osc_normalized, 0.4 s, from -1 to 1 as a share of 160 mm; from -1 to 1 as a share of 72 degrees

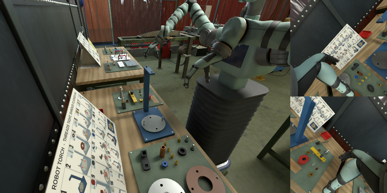R 386 -409 312, 0 0 -100, 100 0 0, 81, tips 13 -10 103, 18 89 104, 3 90 105. L 442 201 392, 0 0 -100, -100 0 0, 81, tips 13 10 103, 18 -89 104, 3 -90 105. Base. Camera 781 569 624, -28 -79 -55, -95 32 1

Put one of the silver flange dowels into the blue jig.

[-0.002, 0.002, -0.238, -0.003, 0.007, 0.000, -1.00, 0.000, 0.000, 0.000, 0.000, 0.000, 0.000, 0.000, 0.000, 0.000, -0.002, 0.001, -0.238, -0.003, 0.007, 0.000, -1.00, 0.000, 0.000, 0.000, 0.000, 0.000, 0.000, 0.000, 0.000, 0.000, 0.000, 0.000, 0.000]
